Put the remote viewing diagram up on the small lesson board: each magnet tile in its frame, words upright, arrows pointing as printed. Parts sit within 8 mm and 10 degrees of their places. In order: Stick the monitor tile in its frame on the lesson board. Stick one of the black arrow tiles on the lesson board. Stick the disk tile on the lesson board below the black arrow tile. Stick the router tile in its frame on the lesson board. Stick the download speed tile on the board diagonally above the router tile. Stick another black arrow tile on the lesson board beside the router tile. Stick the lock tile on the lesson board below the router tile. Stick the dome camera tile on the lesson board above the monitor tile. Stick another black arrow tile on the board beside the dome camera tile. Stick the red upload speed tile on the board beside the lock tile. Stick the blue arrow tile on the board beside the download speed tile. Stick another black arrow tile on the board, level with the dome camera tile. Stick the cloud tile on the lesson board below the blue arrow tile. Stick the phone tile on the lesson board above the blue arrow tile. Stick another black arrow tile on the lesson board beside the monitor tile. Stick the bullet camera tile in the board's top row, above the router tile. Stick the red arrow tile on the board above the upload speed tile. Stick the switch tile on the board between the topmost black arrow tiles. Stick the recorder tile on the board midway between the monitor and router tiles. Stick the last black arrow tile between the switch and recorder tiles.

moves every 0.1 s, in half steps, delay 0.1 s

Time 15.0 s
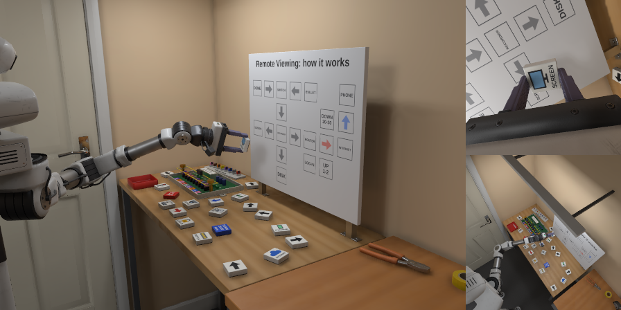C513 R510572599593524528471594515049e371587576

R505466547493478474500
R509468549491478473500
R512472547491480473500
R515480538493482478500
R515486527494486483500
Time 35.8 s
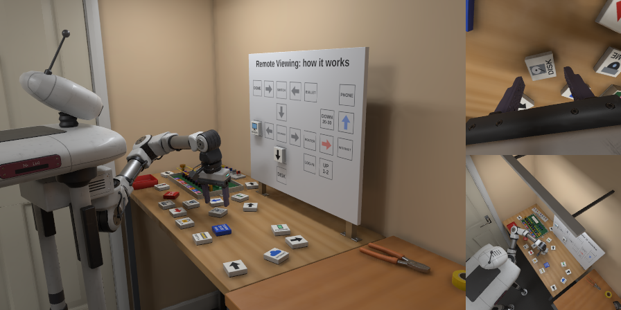C513 R484620573507599514413500550068e414579625

R505544498
R502532501500500500473
R500520500
hold
hold
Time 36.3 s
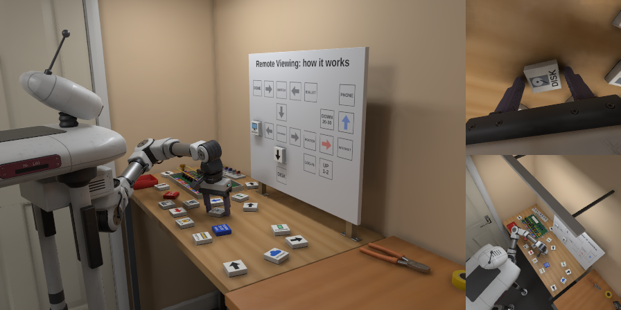C513 R485628573508599513414500551068e415583626

hold
hold
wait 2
R500484500505494493490
R504468500508488486500
R521456502510484478500
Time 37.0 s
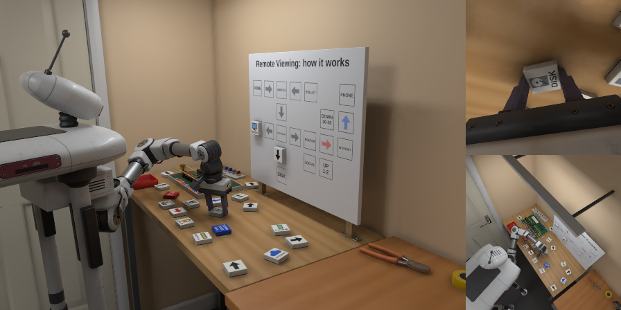C513 R485627573509599514413501549049e415582626

R537454504512480475500
R543462506513478471500e510474485
R540472507514476469500e519500495
R538478506512478468500e519504496
R538480506510480469500
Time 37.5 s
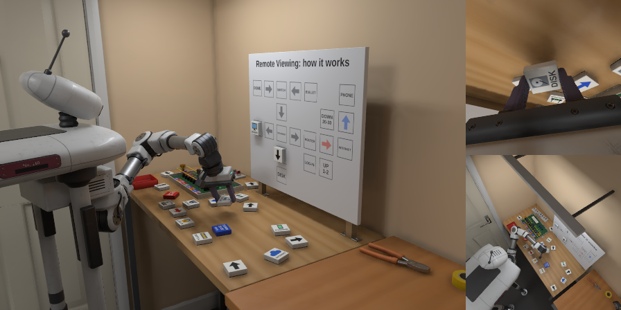C513 R493617574528592529407518533049e416576623

R536480505508480469500e511492494
R536482505508480467500e523512500
R536482505507480466500e524514499
R536482505507482466500e516500493
R536482507507482466500
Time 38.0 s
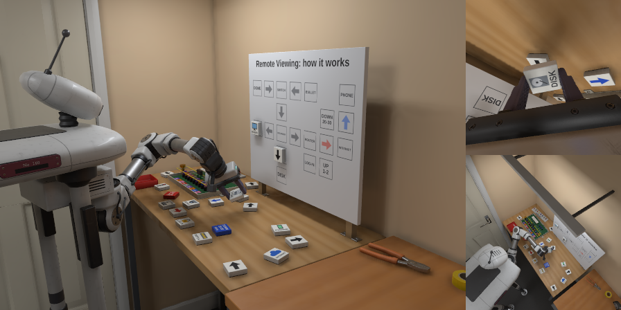C513 R503612575546578542411543518049e421576622

R536482505505484465500
R536484505504486463500
R536484505504486463500e522514500
R536484507504488463500e533536504
R536484505501488464500e529528503
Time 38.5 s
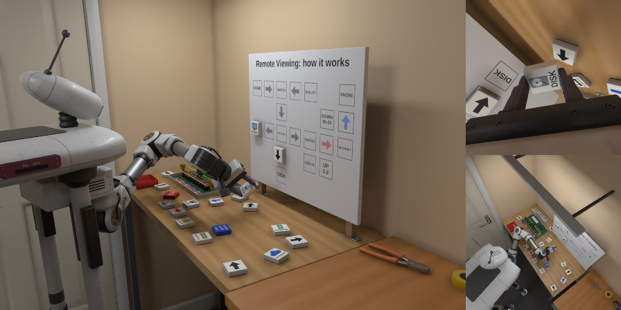C513 R513608577561558553428569508049e424575620

R536484507502488462500e520512497
R536482505502490462500
R536484507500492461500
R536484507500494461500
R533486508500496461500
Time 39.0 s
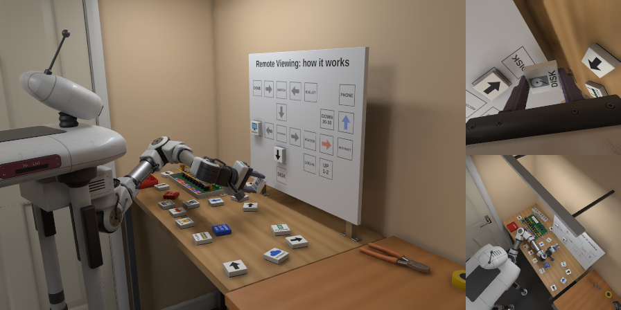C513 R522604578571537560451587503049e431580619

R533488508500496461500
R532488510498496461500
R532488510499498463500
R526490510500500468500
R522494510499500474500
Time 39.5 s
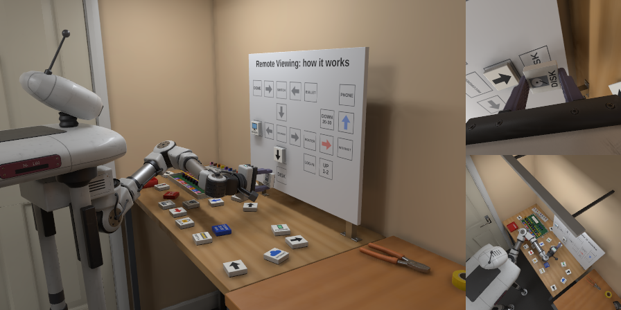C513 R531600581577509563488599501049e435584618

R523496513499500485500
R526498516
R519500512
hold
hold
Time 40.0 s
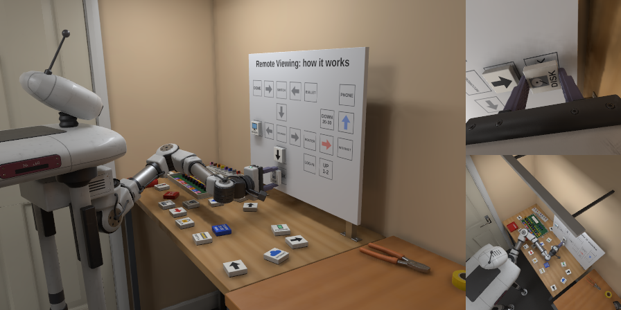C513 R538599584578500563500600500049e437587618

hold
hold
R502494505499500502510
R507490509499500504509
R513492511
R513496509
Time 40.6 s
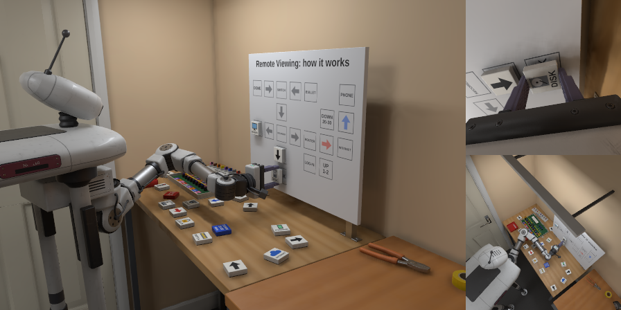C513 R539598586578501563498600500049e436586619

R510500506
R507500503
R506500502
R504500501
R502504501
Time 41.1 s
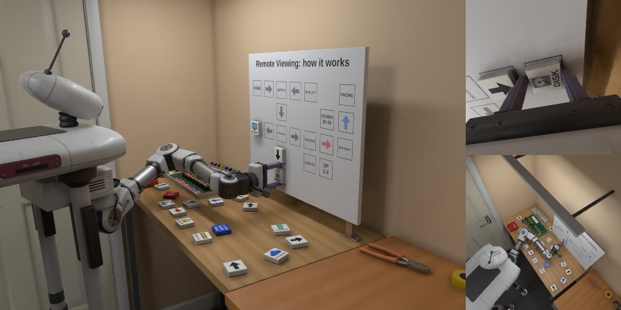C513 R541598587578501562498600500058e437586618

R500508500
hold
hold
hold
R488502493493500506510
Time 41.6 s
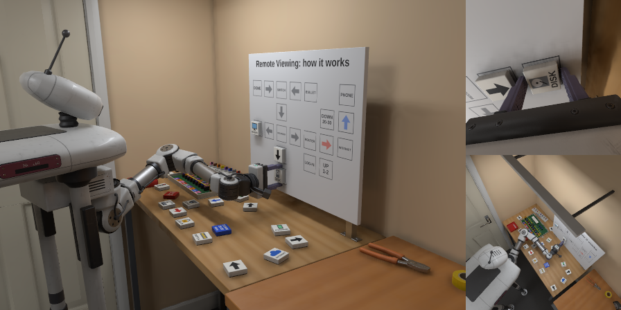C513 R541599587578501562498600500058e437587619

R471504487486500514500
R455506495481500523500
R449510510477500526500
R453514521475500527500
R465516523474500529500
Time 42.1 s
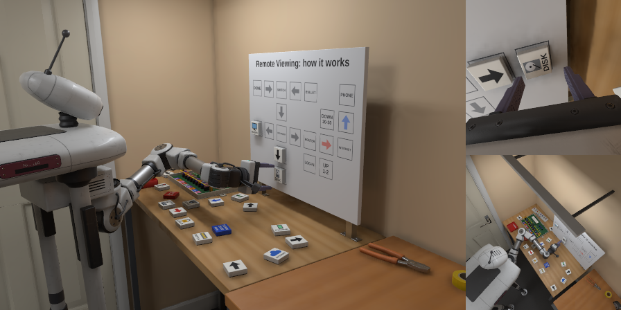C513 R533600587577520561485598487068e432587621

R471516525474498529500
R473516526474498529500
R472516528474498529500
R472514528474498529500
R473514526474498529500
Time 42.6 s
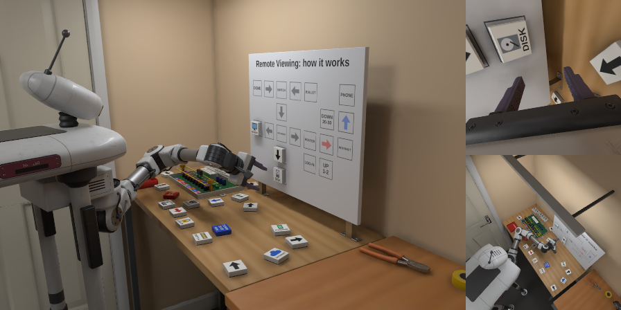C513 R524605594565556552459583463068e424589626

R473516526474498529500
R472516528475498527500e491516507
R473514526477498527500
R473516526476498529500e490498503
R474516524476498529500e483480500
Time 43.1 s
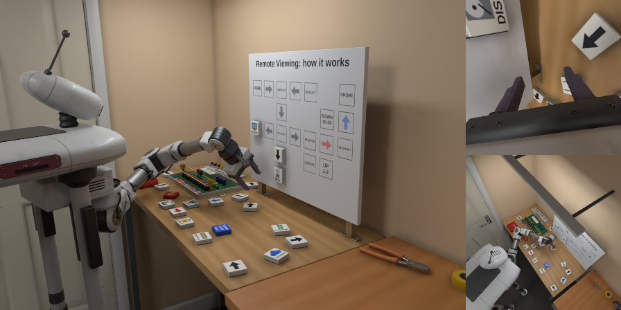C513 R516609601546580537441559445068e420593628

R472516523476498529500e487482499
R474516524476498529500e490484498
R475518525474498529500e493484497
R474520524476496529500e499492497
R475524520476496529500e504490495
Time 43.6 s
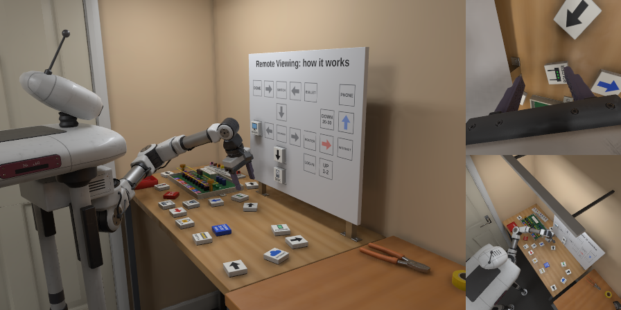C513 R509613607522596517430528434068e417588628

R481528516477498527500e507488494
R486524509481498523500e510496495
R490520503486498518500e517504496
R496512500493498512500
hold
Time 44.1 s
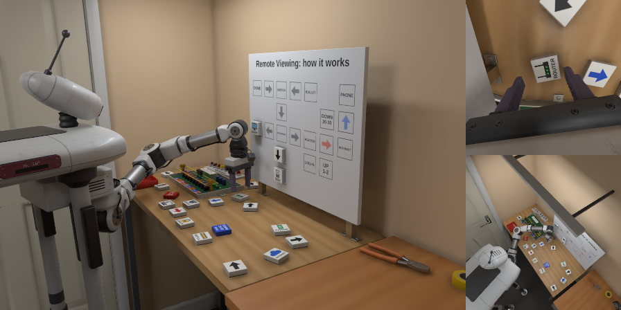C513 R505619610501600500429501430068e420587627

R500500500500500500500
hold
R500504500
R496520499e486496503
R494540498500502500500e479492505
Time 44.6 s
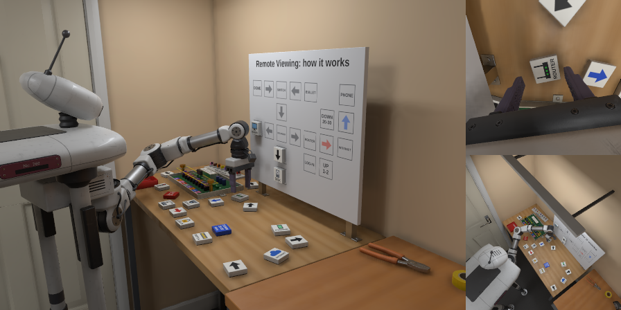C513 R505620610500600500429500430068e420588627

R496542500e481498505
R498534499
R500518500
R500506500
hold
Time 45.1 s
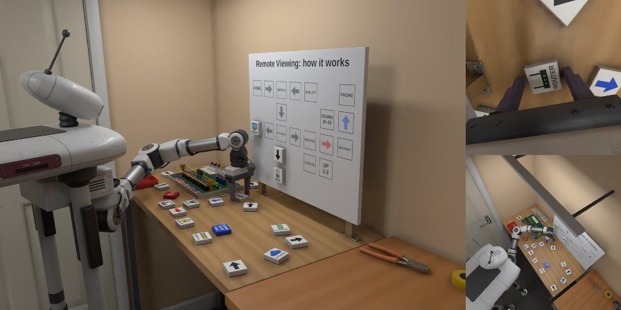C513 R504628610500600500428500430068e417588628

R500500500498500499473
R500502500
hold
hold
hold
hold
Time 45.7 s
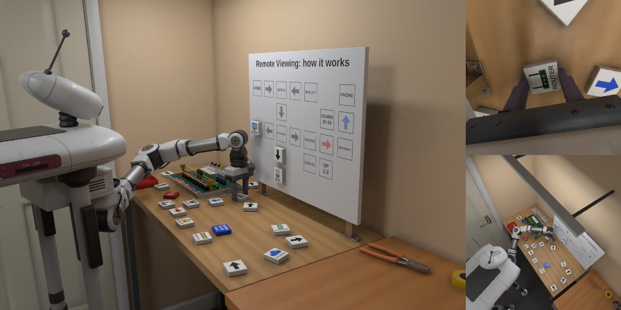C513 R504629610500600499428500430049e417588628

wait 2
R501482498507500492500
R503464493513502483500
R513446477518504477500
R528440461521504474500
R536440450524506471500
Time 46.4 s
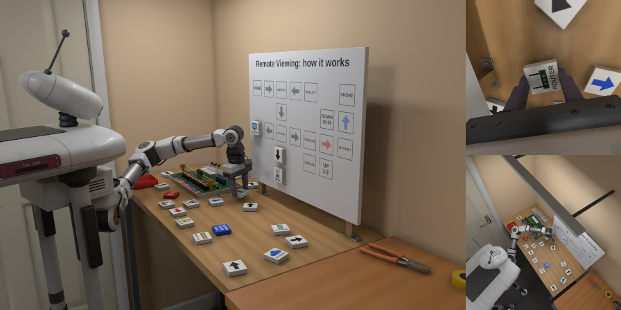C513 R505622608510599507428512432049e414584627

R538442446523506468500e511480487
R539442444523506468500e521494491
R539444444522506470500e528490487
R539444444522504470500e535494486
R539444442523504468500e536494484
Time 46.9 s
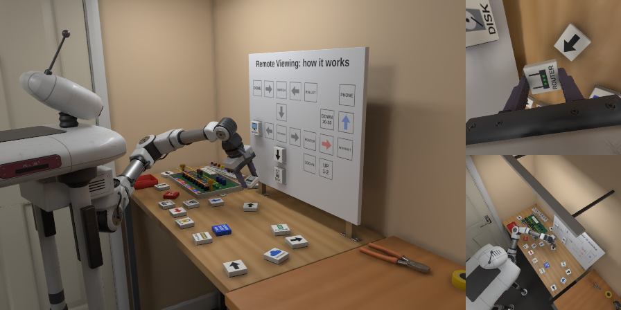C513 R515607594537589526433546442049e418578623

R539446442523506468500e538490478
R538444440522506470500e545492477
R538446440522504470500e545488472
R540446440523506468500e548492471
R540444440525506469500e551496468
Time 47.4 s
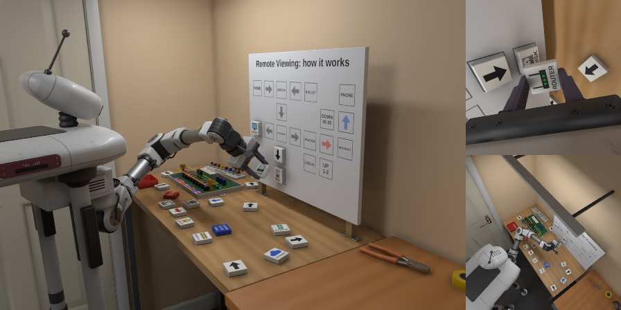C513 R525592578561568540447573456049e429576618

R542444441524506471500e556500466
R542444441522504470500e555500463
R542444441523504468500e547492460
R544444442523506468500e548498459
R546444443523506468500e546498458
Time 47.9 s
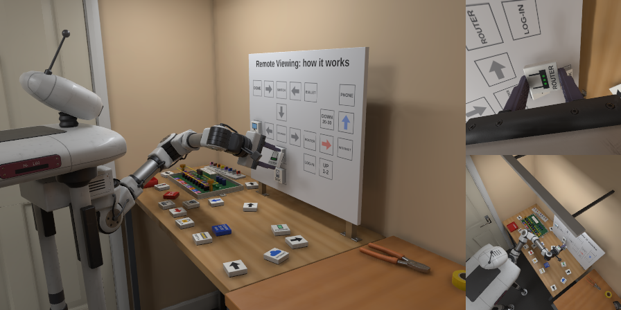C513 R536577563578539549469592476049e443575608

R551446447522506470500e538490457
R552448449524506471500e530480456
R547458467521504474500e523490468
R544472487514504480500e522510483
R539488504509502488500e522530498
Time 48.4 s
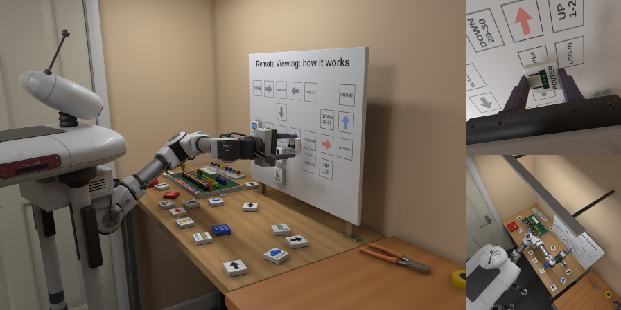C513 R548564550586509550492600496049e452572597

R533496515e516528502
R519500512
hold
hold
hold
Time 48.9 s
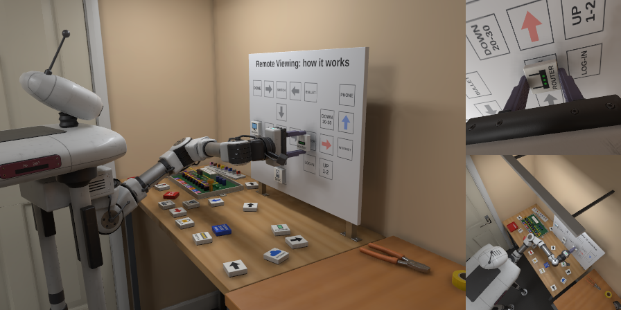C513 R556562551587500549500600501049e456577597

R505494504497502501510
R509488510497502503509
R512492513
R515496510
R512500507
